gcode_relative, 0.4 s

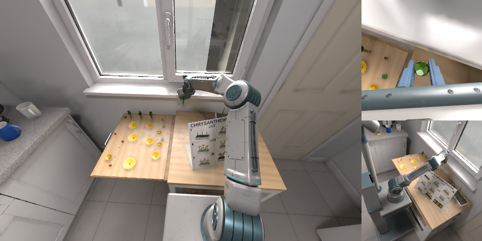R 786 174 206, 49 21 -85, 41 -91 1, 25. Base. Head 3 46. Camera 5 154 768, 70 3 -72, 5 -100 0

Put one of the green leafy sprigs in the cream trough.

G91 G1 X1.3 Y-102.1 Z41.5 A0.0 B0.0 C0.0 S0.1
